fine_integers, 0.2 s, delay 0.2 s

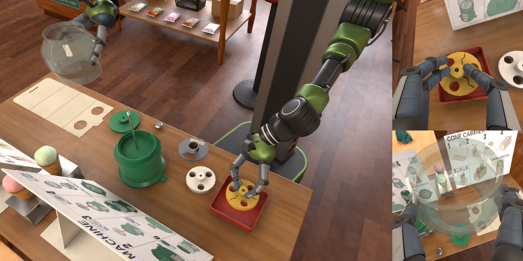R 671 -251 1107, 82 4 -57, 5 -100 0, 126, tips 0 -77 144, 12 77 145, -12 74 146. L 534 254 862, 70 25 -67, 7 -96 -28, 23, tips 0 18 145, 12 -25 147, -12 -18 148. Base. Camera 873 438 1502, -45 -49 -75, -74 67 0
67082,-25125,110741,-27654,-733,-14387,12610,0,-7701,14354,1152,7728,14480,-1152,7413,14606,53396,25404,86197,-26279,679,-10993,2262,0,1795,14481,1152,-2541,14679,-1151,-1813,14801,0,0,0

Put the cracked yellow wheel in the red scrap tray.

67064,-25118,110781,-27642,-730,-14401,12058,0,-3391,15158,1151,3040,15274,-1152,3470,15282,53789,25389,82998,-26338,706,-10872,762,0,1246,14310,1152,-2537,14685,-1151,-977,14538,-1,0,1
